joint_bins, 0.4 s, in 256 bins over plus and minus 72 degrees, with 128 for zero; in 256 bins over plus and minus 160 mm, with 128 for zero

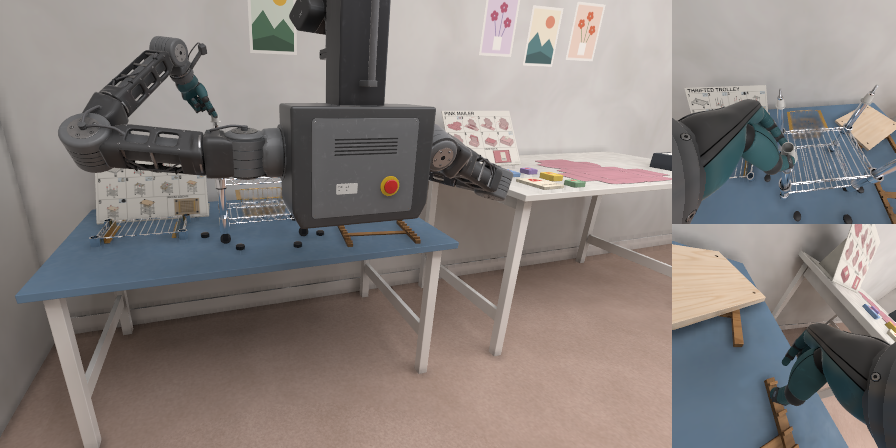R joints 20 65 -30 129 29 -102 92, 454 -367 94, 1 0 -100, 63 -78 1, 25, tips 15 19 124, 15 75 126, 6 44 74, -10 40 66. L joints 97 84 -57 117 104 -83 60, 439 308 440, -1 -53 -84, -98 -17 11, 8, tips 15 -31 124, 15 -63 125, 7 -45 63, -10 -43 55. Torso joints 126. Base. Camera -858 323 529, 89 -30 -34, -31 -95 2

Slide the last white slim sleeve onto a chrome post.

128 128 128 128 128 128 128 67 128 128 128 128 128 128 128 128 128 128 128 128 127 127 127 126 129 127 128 0 128 128 128 128 128 128 128 128 128 128 128 128 128 128 128 128
